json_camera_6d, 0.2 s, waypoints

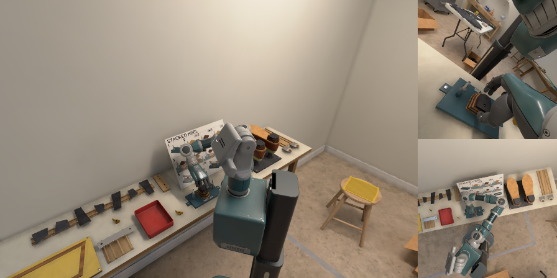R -30 263 1229, 9 90 43, 61 29 -74, 47, tips 15 14 124, 24 76 125, 7 77 126, -10 41 62, -21 40 56. Base. Camera 937, 1 -85 -53
{"arm": {"position": [-0.030, 0.263, 1.229], "rotation": [0.789, -0.324, 0.522, 0.608, 0.294, -0.737], "gripper": 0.047, "thumb": [0.015, 0.014, 0.124], "index": [0.024, 0.076, 0.125], "middle": [0.007, 0.077, 0.126], "ring": [-0.010, 0.041, 0.062], "little": [-0.021, 0.040, 0.056]}, "base": [0.000, 0.000, 0.000]}

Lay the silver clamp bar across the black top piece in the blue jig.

{"arm": {"position": [-0.030, 0.263, 1.229], "rotation": [0.789, -0.324, 0.522, 0.608, 0.294, -0.737], "gripper": 0.047, "thumb": [0.015, 0.015, 0.124], "index": [0.024, 0.077, 0.125], "middle": [0.007, 0.078, 0.126], "ring": [-0.010, 0.040, 0.066], "little": [-0.022, 0.040, 0.059]}, "base": [0.000, 0.000, 0.000]}
